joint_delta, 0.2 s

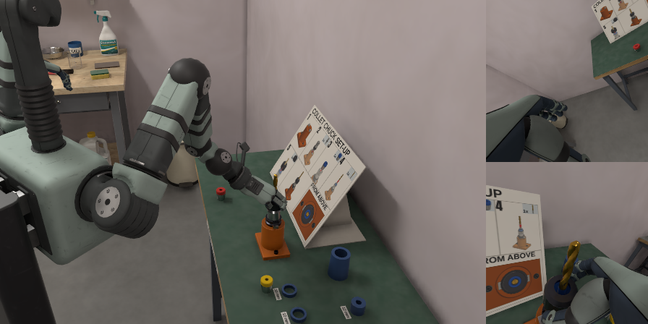R joints 135 -6 19 120 55 5 114, 507 -260 166, 58 -1 -82, -3 -100 0, 52, tips 13 7 104, 19 72 105, 5 72 105, -9 36 48. L joints 167 -8 -85 124 -66 -32 -32, 303 421 372, 0 0 -100, -100 0 0, 81, tips 13 10 103, 18 -89 104, 3 -89 105, -11 -90 102. Torso joints 815. Base. Camera -332 -832 895, 67 54 -51, 63 -77 1

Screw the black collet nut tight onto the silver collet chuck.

R539597438587372729266507t500497500i501503500m501503500r500498506 L500498500501500501501500 B500500500
